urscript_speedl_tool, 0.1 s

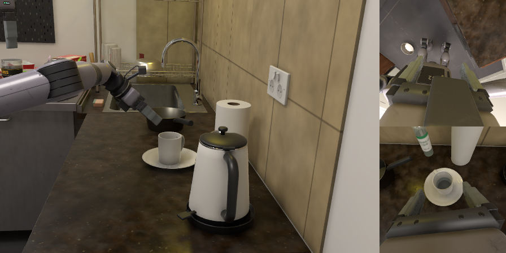R -112 351 1191, 66 70 29, 42 -2 -91, 94. L -528 124 1100, 0 100 0, 79 0 -61, 94. Camera 528, 1 31 95, 100 -4 0

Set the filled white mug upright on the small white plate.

speedl(in_tool([0.021, -0.004, -0.072, 0.00, 0.00, 0.00]), a=5) # right
rq_move(0) # right
speedl(in_tool([0.000, 0.000, 0.000, 0.00, 0.00, 0.00]), a=5) # left
rq_move(0) # left
